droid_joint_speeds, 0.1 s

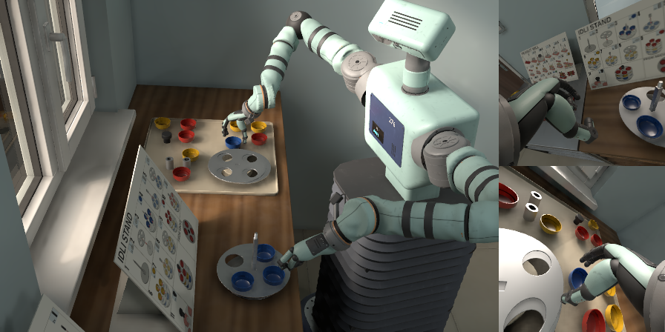R joints 69 95 -90 130 65 -85 145, 408 -408 72, 0 3 -100, 63 -77 -2, 66, tips 13 0 105, 17 79 106, 3 79 105. L joints 81 105 -81 130 74 -44 95, 468 312 203, 11 -35 -93, -97 -24 -2, 27, tips 14 -12 90, 13 -66 91, 5 -36 62. Torso joints 221. Base. Camera 842 1094 1070, -25 -77 -58, -96 28 5

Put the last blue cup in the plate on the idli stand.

[-0.12, 0.01, -0.03, -0.25, 0.02, 0.01, 0.09, 0.17, 0.000, 0.000, 0.000, 0.000, 0.000, 0.000, 0.000, 0.000, 0.000, 0.00, -0.01, 0.00, -0.01, 0.00, 0.00, -0.01, 0.67, 0.000, 0.000, 0.000, 0.000, 0.000, 0.000, 0.000, 0.000, 0.000, 0.000, 0.000, 0.000, 0.00]
